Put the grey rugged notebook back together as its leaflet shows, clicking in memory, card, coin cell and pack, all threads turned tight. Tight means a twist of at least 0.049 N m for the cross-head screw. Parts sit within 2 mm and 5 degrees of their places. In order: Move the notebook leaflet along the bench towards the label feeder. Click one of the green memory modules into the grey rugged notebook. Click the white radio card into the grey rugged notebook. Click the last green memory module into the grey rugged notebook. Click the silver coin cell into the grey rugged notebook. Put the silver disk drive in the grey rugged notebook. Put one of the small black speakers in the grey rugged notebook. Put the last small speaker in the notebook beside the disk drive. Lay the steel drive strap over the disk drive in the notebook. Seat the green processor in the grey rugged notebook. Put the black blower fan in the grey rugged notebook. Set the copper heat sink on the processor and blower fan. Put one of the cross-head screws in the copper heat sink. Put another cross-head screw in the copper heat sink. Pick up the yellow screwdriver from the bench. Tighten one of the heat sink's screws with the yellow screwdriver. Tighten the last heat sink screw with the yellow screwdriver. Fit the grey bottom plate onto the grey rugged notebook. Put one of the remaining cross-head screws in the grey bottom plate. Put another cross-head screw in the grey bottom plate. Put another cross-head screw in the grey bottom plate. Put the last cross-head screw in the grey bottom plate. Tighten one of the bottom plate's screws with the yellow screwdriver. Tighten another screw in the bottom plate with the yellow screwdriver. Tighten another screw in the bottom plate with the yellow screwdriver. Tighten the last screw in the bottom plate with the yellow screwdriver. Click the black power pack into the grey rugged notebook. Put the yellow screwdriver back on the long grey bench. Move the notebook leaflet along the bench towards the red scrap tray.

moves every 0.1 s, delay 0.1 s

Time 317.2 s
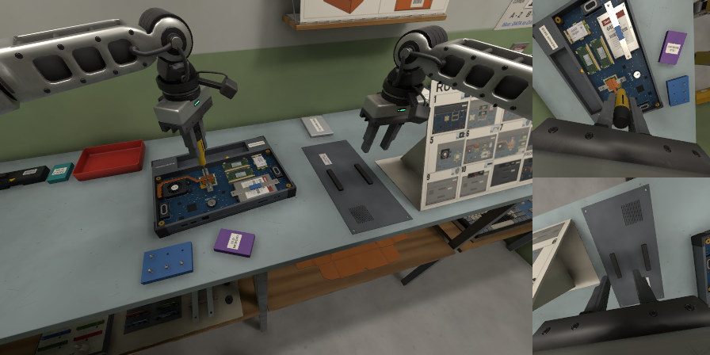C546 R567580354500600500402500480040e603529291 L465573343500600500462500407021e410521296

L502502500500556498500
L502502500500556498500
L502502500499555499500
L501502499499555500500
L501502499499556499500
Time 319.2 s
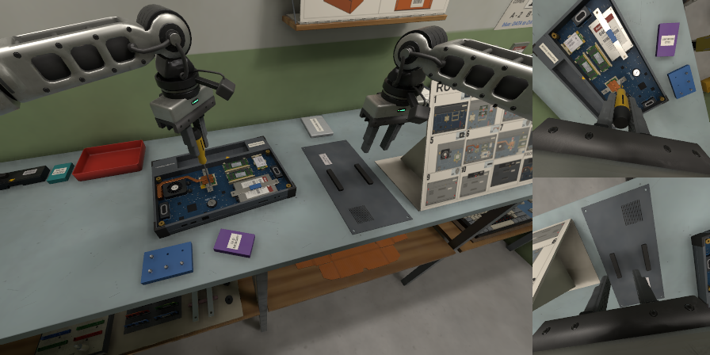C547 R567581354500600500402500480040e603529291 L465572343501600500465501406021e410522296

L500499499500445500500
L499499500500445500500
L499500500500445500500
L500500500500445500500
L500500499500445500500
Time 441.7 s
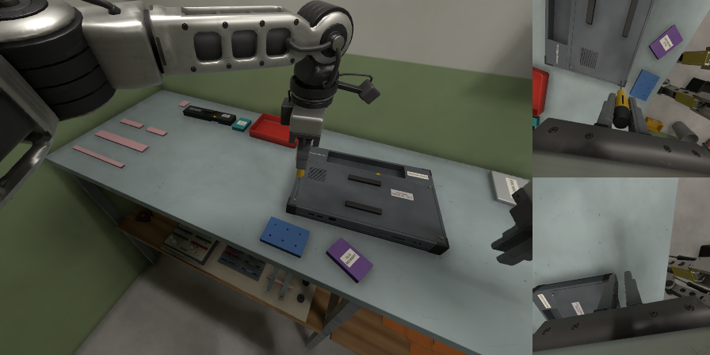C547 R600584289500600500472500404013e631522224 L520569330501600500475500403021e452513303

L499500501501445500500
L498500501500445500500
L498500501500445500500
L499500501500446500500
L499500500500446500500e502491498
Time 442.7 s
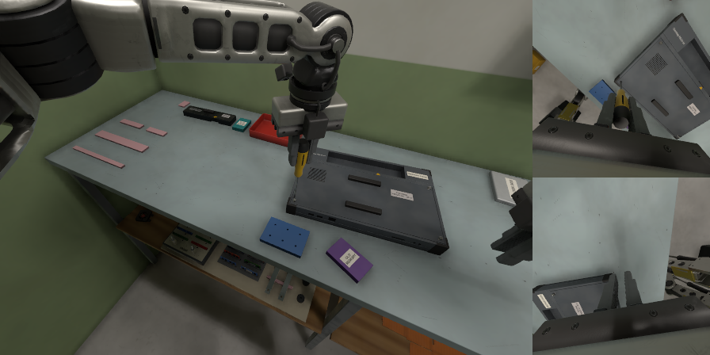C547 R600585289500600500472500404013e631522224 L518570331499600501595500532021e453507302

L500500499500468500500
hold
L500503500
L500505500500500500500
L500505500
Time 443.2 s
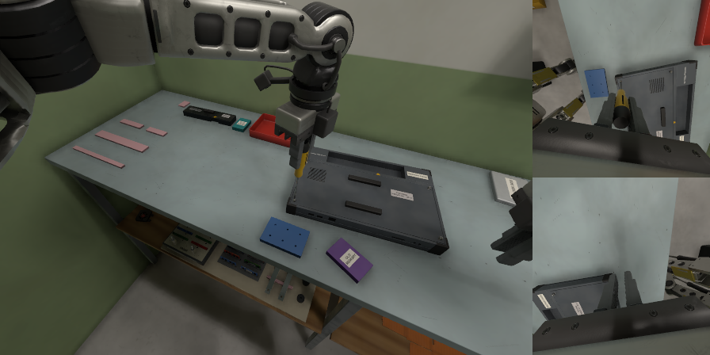C547 R600585289500600500472500404013e631522224 L518570331498600501569500572021e453506302

hold
hold
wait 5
L500501500500500501500
L500497500
hold
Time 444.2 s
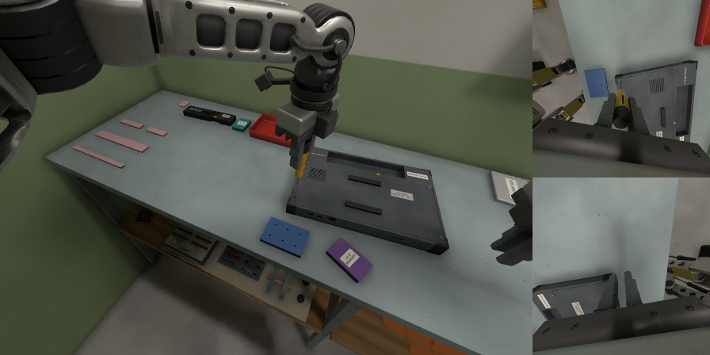C547 R600585289500600500472500404013e631522224 L518570331498600501569501573021e454505302

L499498500500500499500
L499502500
L500504500
L500505500
L500504500
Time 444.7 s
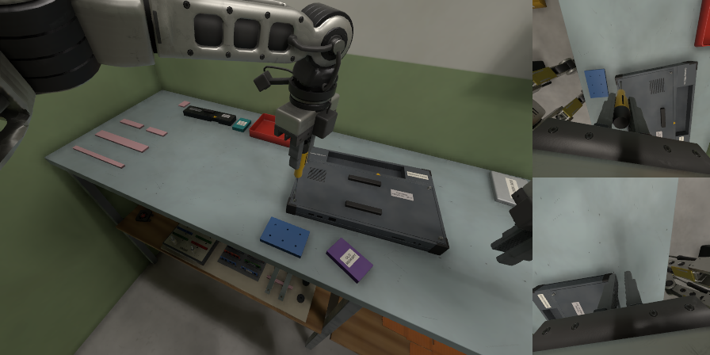C547 R600585289500600500472500404013e631522224 L518570331498600501569500573021e453505302

L500505500
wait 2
L500501500500500501500
L500497500
hold
L500498500500500499500
L500502500
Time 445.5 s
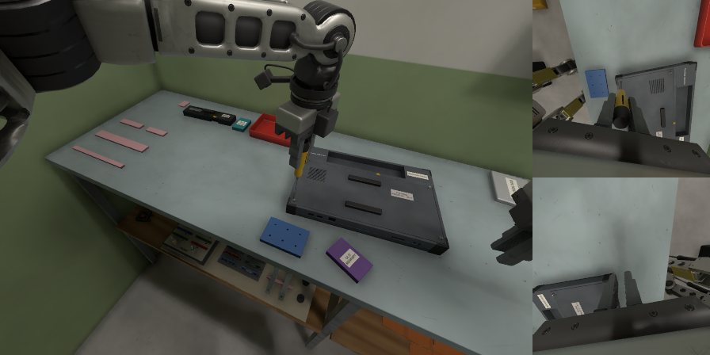C547 R600585289500600500472500404013e631522224 L518569331497600501568501573021e454505301

L500504500
L500504500
L500504500
L500505500
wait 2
L500501500
L500497500501500501500
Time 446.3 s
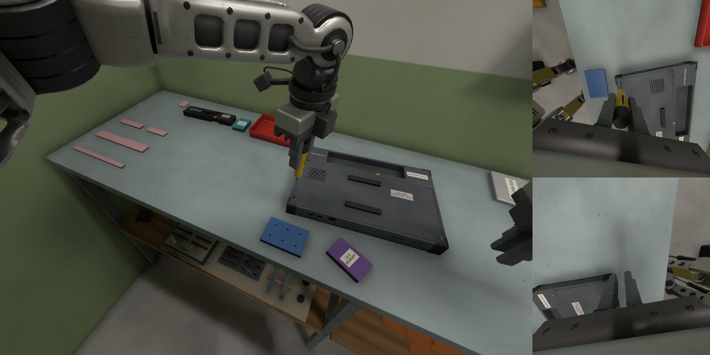C546 R600585289500600500472500404013e631522224 L518570331498600501568500573021e453506302

L500497500500500501500
L500499500499501499500
L500502500
L500503500
L500504500
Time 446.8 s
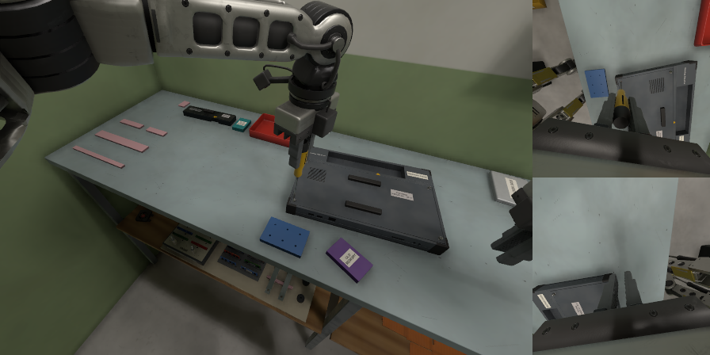C547 R600585289500600500472500404013e631522224 L518570331499600501569500572021e453505302

L500504500
L500505500
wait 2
L500501500500500501500
L500497500
hold
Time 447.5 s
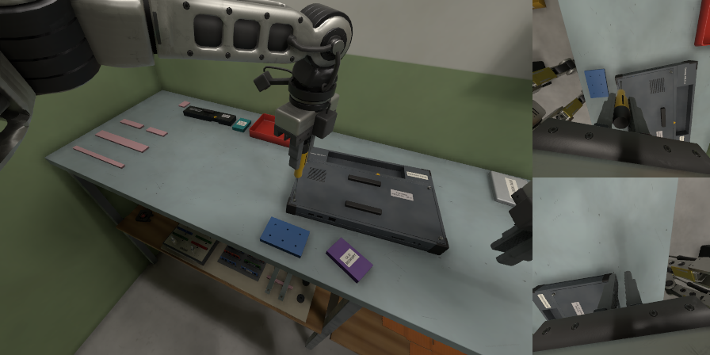C546 R600585289500600500472500404013e631522224 L518570331498600501569500572021e453506302

hold
L500502500500500499500
L501504500
L500504500
L500504500
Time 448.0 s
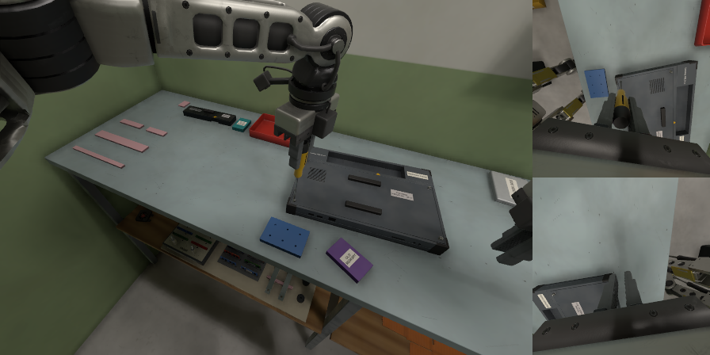C547 R600585289500600500472500404013e631522224 L518570331499600501569500572021e453506302

L500505500
hold
hold
L500501500500500501500
L500497500
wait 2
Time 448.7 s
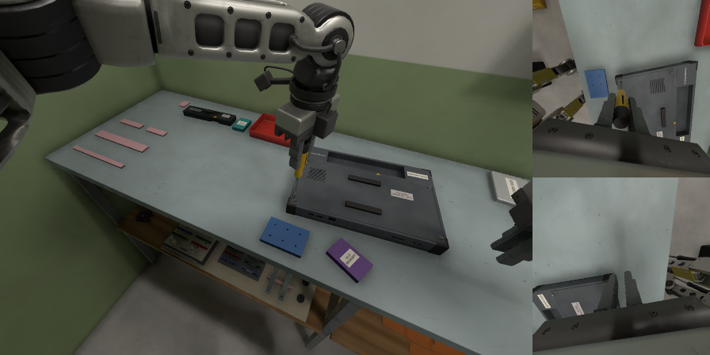C547 R600585289500600500472500404013e631522224 L518570330498600501569501573021e453505302

L500502500499500499500
L500504500
L500504500
L500504500
L500505500
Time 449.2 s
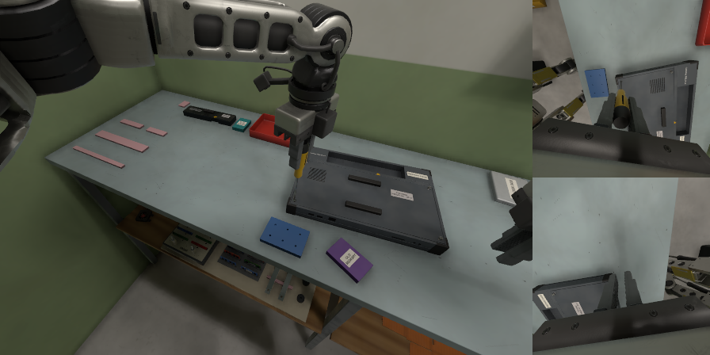C546 R600585289500600500472500404013e631522224 L518570331499600500569501572021e453506302

hold
hold
L500501500501500501500
L500497500
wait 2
L500502500499500499500
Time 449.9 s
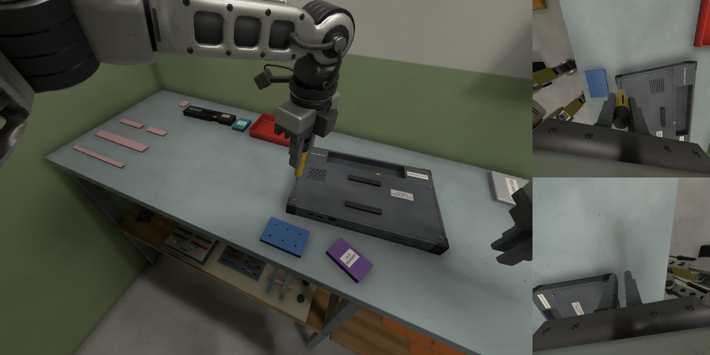C547 R600585289500600500472500404013e631522224 L518569331498600501569501573021e453505302

L501504500
L500504500
L500504500
L500505500
hold
hold
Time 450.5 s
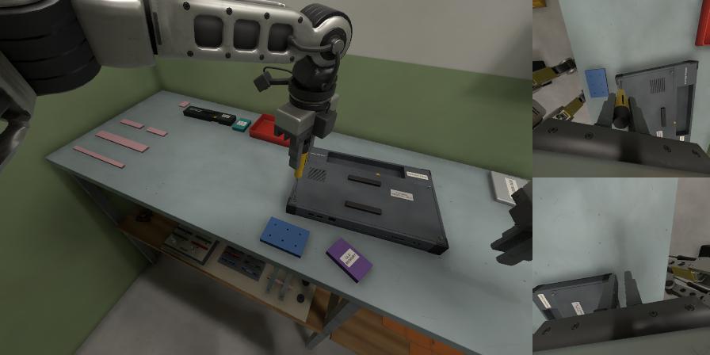C546 R600585289500600500472500404013e631522224 L518570331499600501569501573021e453506302

L500501500501500501500
L500497500
hold
L500499500499500499500
L500502500
L500503500
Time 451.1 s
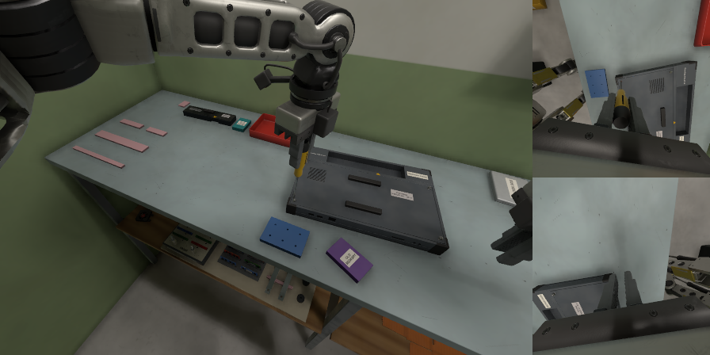C547 R600585289500600500472500404013e631522224 L518569330498600501569501573021e453505302

L500504500
L500504500
L500505500
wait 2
L500501500500500501500
L500497500
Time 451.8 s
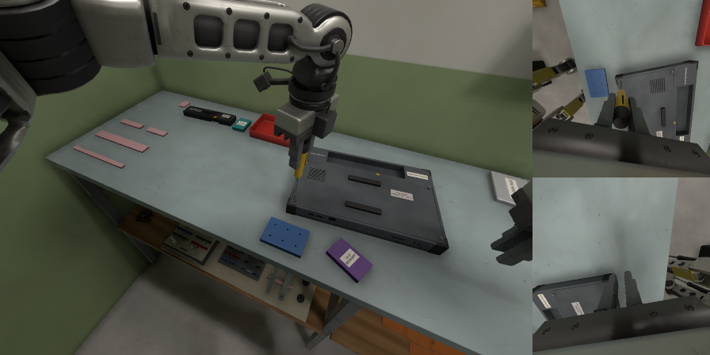C546 R600585289500600500472500404013e631522224 L518570331499600501569500573021e453506302

hold
hold
L500502500500500499500
L501504500
L500504500
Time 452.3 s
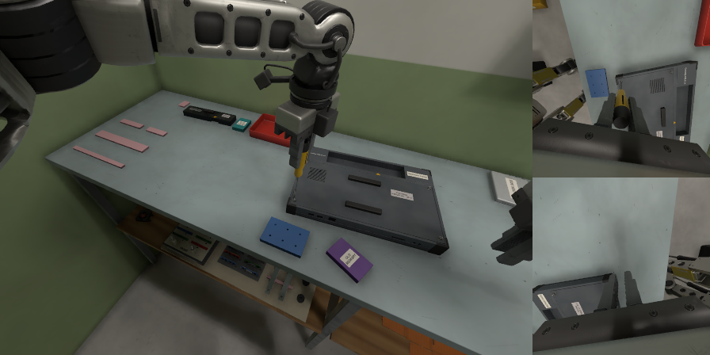C547 R600585289500600500472500404013e631522224 L518569330498600501569501573021e453505302

L500504500
L500505500
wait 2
L500501500500500501500
L500497500
hold
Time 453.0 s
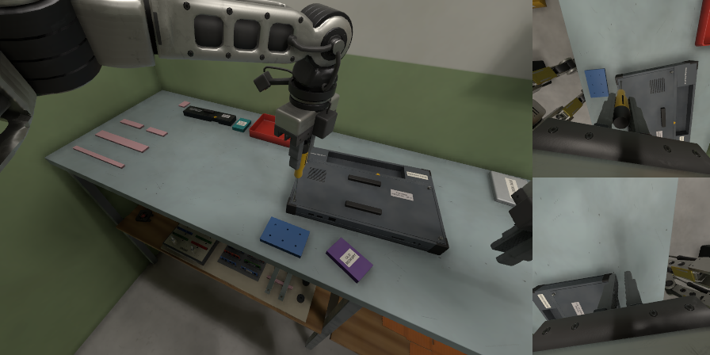C546 R600585289500600500472500404013e631522224 L518570331498600501569501573021e453506302

hold
L500502500500500499500
L500504500
L500504500
L500504500
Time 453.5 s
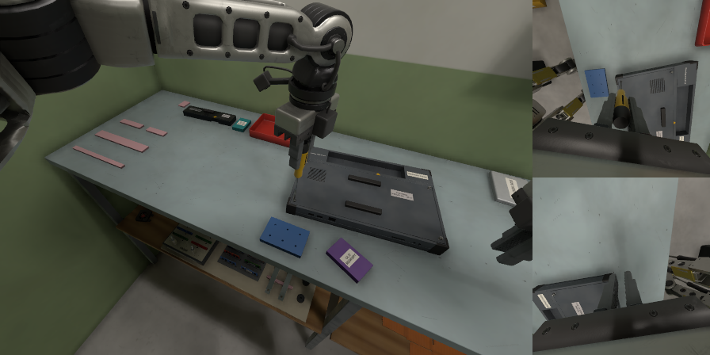C547 R600585289500600500472500404013e631522224 L518570330499600501569500573021e453506302

L500505500
hold
hold
L500501500500500501500
L500497500
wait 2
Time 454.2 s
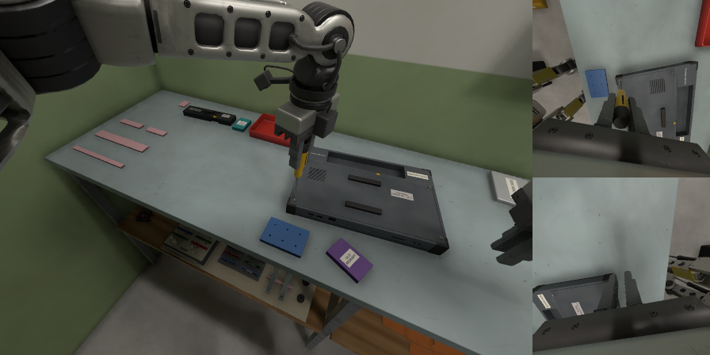C547 R600585289500600500472500404013e631522224 L518570330498600501568501573021e453505302

L501502500500500499500
L501504500
L500504500
L499504501
hold
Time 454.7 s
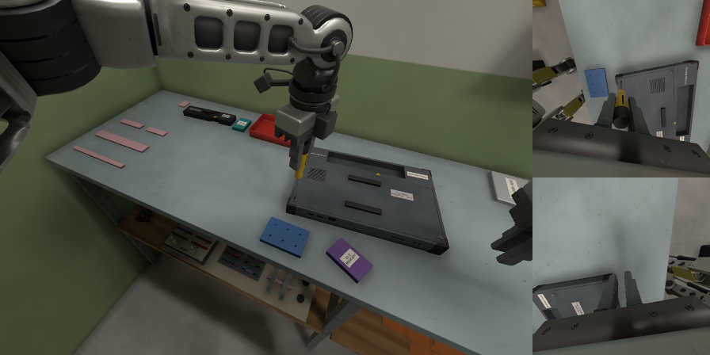C547 R600585289500600500472500404013e631522224 L518571330499600501569500573021e453506302

hold
hold
L500502501500523501500
L501502501501546500500
L501502501501554500500
L501502501500555500500
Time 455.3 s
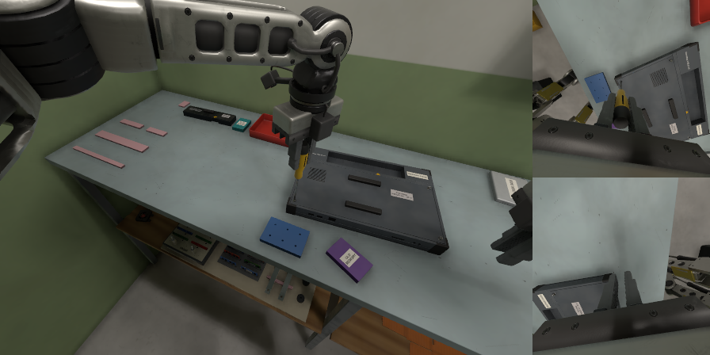C546 R600585289500600500472500404013e631522224 L518571331499600501588501547021e453507302

L501502501500555500500
L501502501501555500500
L501502500501555500500
L501502500500556500500
L501502500500556499500
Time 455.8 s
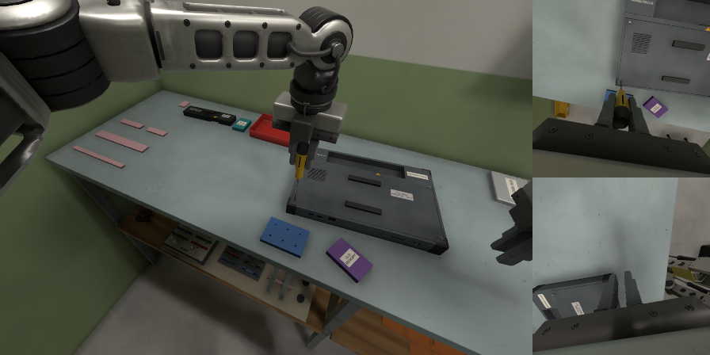C546 R600585289500600500472500404013e631522224 L519571331500600501591501459021e452511303

L501502500500555499500
L501502499500555499500
L501502499500555500500
L501502499500556499500
L501502499500556499500
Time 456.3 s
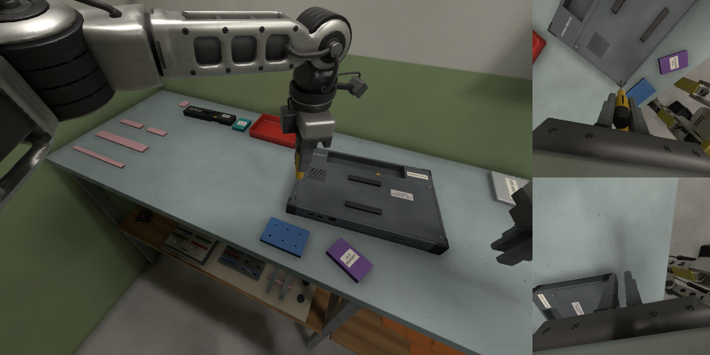C547 R600585289500600500472500404013e631522224 L519571330501600500503500400021e452514304

L501502499500555499500
L500502499500555499500
L500502499500556499500
L500502499500556500500
L500502499500555500500
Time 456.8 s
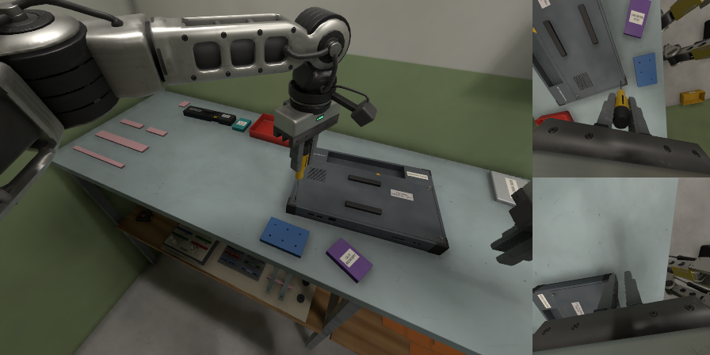C546 R600585289500600500472500404013e631522224 L519571330501600499417500445021e451516304

L499502499499555500500
L499502500499556499500
L499502500499556500500
L499502500500555500500
L499501500500551500500
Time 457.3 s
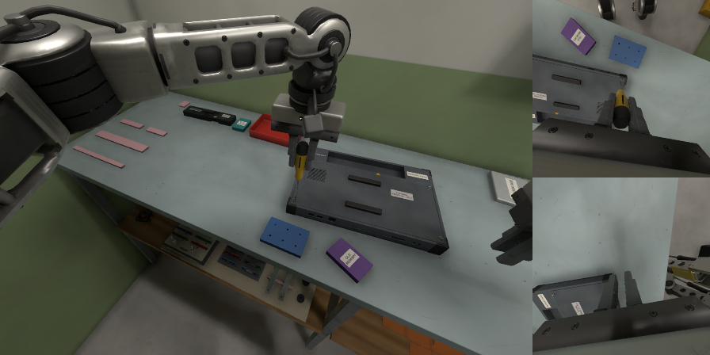C547 R600585289500600500472500404013e631522224 L519571329500600498409500542021e452518304

L499499500500533500500
L500496500500509500500
L500495500500480500500
L501497499499457500500e500494499
L501500499499447500500
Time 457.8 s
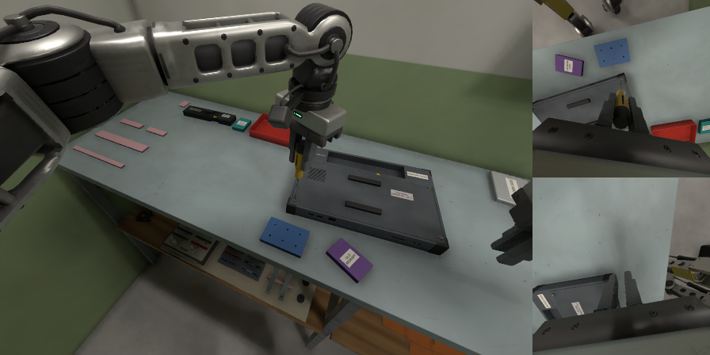C547 R600585289500600500472500404013e631522224 L518570329499600499430500571021e451518304

L501500500500446500500
L502500500500446500500
L502500500500445500500
L502500500500445500500
L501500501500446500500
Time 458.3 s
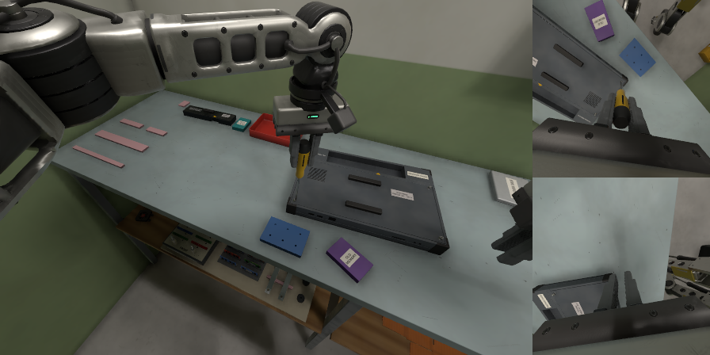C547 R600584289500600500472500404013e631522224 L519570329501600498401500490021e452515304

L500500501500446500500
L501499501500445500500
L501499501500445500500
L500500502500445500500
L500501502500445500500
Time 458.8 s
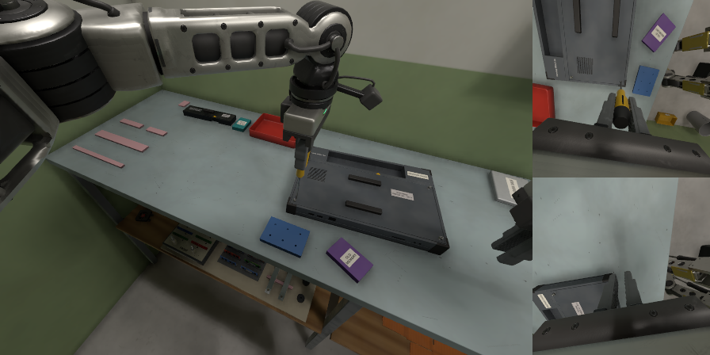C547 R600584289500600500472500404013e631522224 L520569330502600499456500410021e451514304

L500500501500445500500
L500499501500446500500e501490498
L499500501500446500500
L499500501500445500500
L498500501500445501500
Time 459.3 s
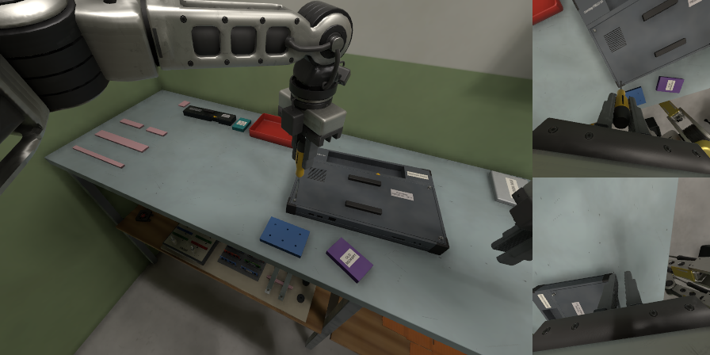C547 R600584289500600500472500404013e631522224 L519570331501600501562500421021e452510303

L498499501500445501500
L499500500500445500500
L499500500500445500500
L498500499500446500500
L499500499500446500500
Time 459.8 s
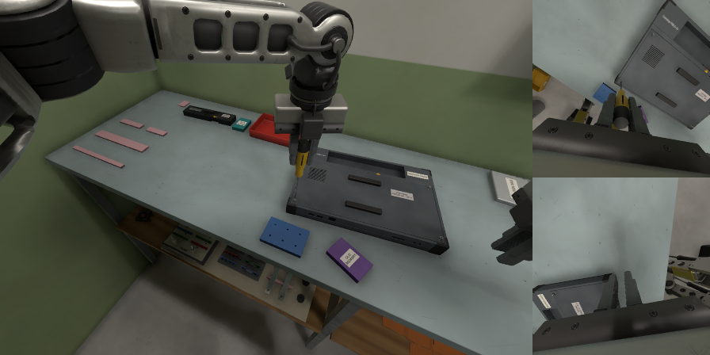C547 R600584289500600500472500404013e631522224 L519570331499600501599501512021e453507302

L499500498500449500500
L500499499500468500500
L500500500500488500500
L500503500
L500506500
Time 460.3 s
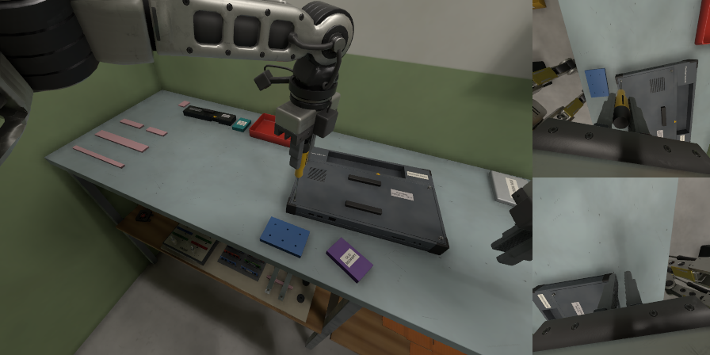C547 R600584289500600500472500404013e631522224 L518570330499600501569500572021e453505302

hold
L500502500
hold
hold
L500502501500523500500
L500502502500546500500
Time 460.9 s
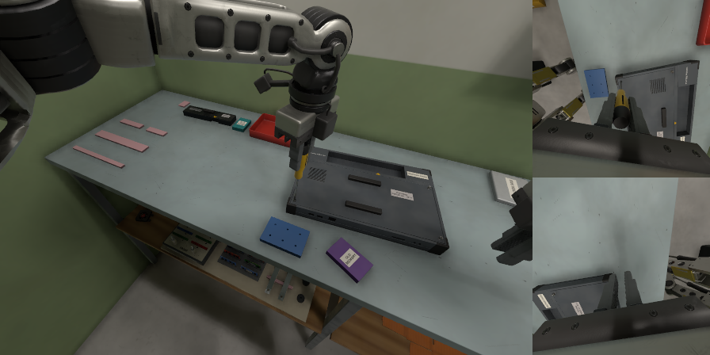C546 R600584289500600500472500404013e631522224 L518571330499600501571500570021e453505302

L501502502500555500500
L501502502500555500500
L501502501501556500500
L501502501501556500500
L502502501500556500500
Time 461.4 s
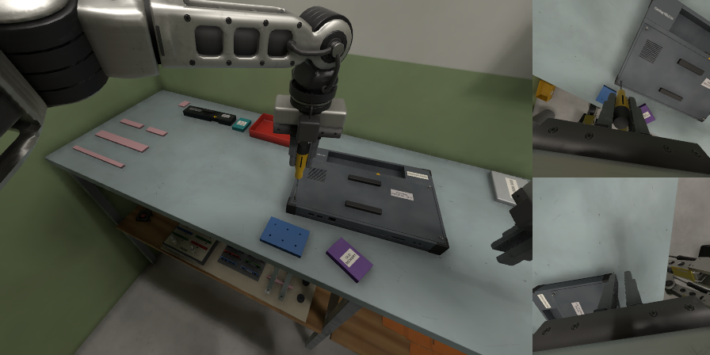C546 R600584289500600500472500404013e631522224 L519571331500600501597501477021e453509303

L502502501500556499500
L502502500501556499500
L502502499501556499500
L502502499500556499500
L501502499500556499500
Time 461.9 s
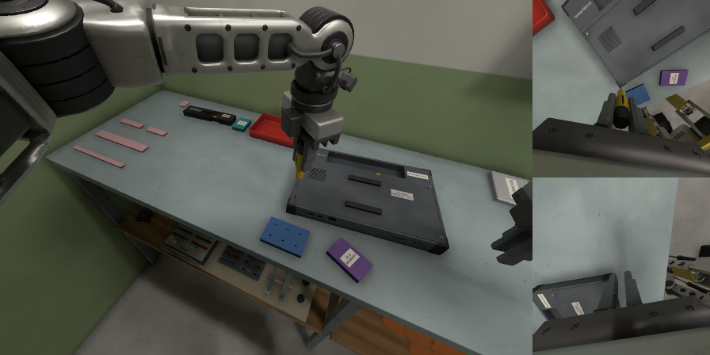C546 R600584289500600500472500404013e631522224 L519571330500600501541501409021e452512303

L501502499499556499500
L501502499499553499500
L501502499500535499500
hold
hold
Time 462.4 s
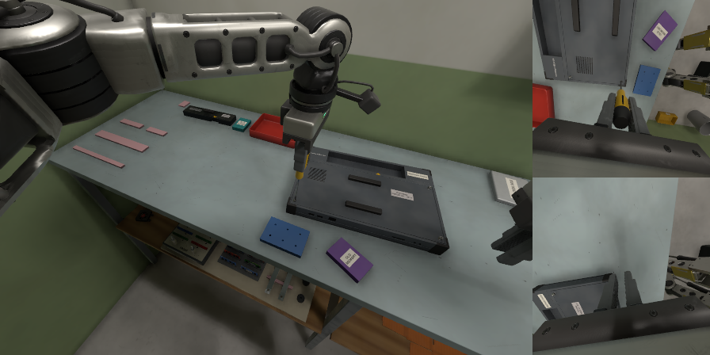C547 R600584289500600500472500404013e631522224 L519571330501600500455500411021e452515304

hold
R500493500 L501501500500495499500
R500487500500501500500 L501501500500487499500
R500490500 L501501500500483499500
L501500500500484499500e499494499
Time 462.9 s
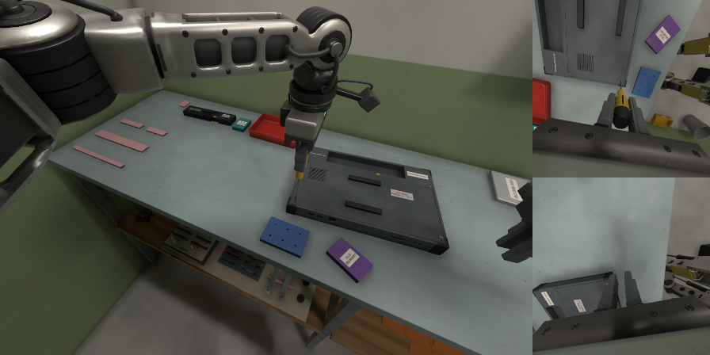C547 R600581289500600501471501404013e631522224 L519571330501600500466501406021e452514304

L501498500500490500500
L500495500
L497488499499499500500
L490482499499499499500
L477479498500498499500
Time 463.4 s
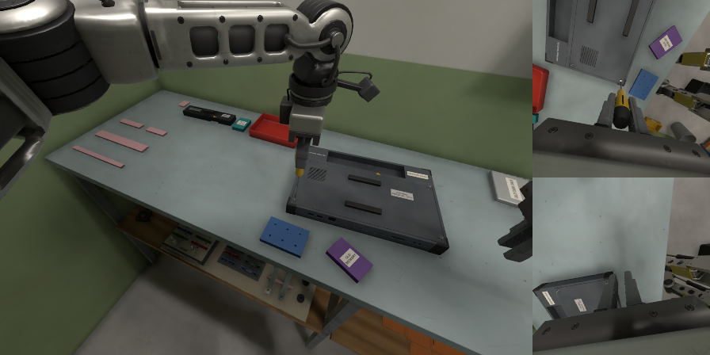C547 R600581289500600500471500404013e631522224 L519567330501600500477500403021e451512303

L463479496500497500500
L450481494500496500500
L441484492500495500500
L437486492499495501500
L438486492499495501500
